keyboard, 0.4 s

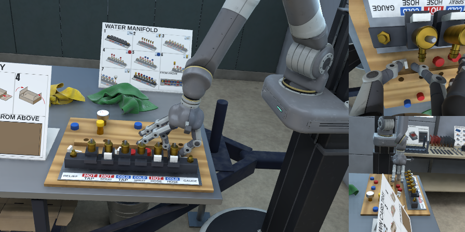R 78 663 944, -12 99 1, -99 -12 5, 20, tips 0 -23 176, 30 124 157, 0 20 178, -30 125 157. Camera 707, 5 49 87, 99 -10 0

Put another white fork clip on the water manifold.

> f4 x14 thumb 0 6 0 middle 0 -5 0
